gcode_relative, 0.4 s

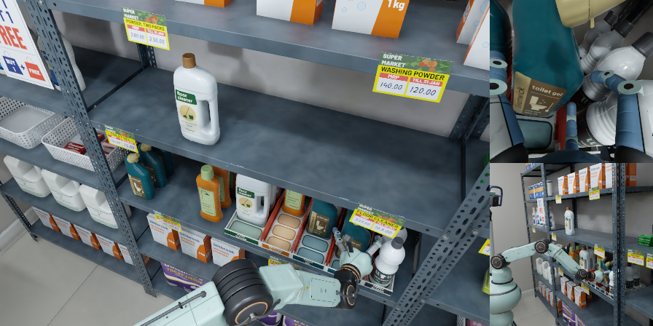R 696 -467 112, 95 -18 -26, -19 -98 0, 107, tips 0 -102 136, 36 21 147, -36 21 147. Base. Camera -39 -377 1071, 66 30 -69, 41 -91 0

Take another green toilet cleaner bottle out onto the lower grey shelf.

G91 G1 X3.0 Y-1.9 Z-0.9 A0.0 B0.0 C0.0 S106.9
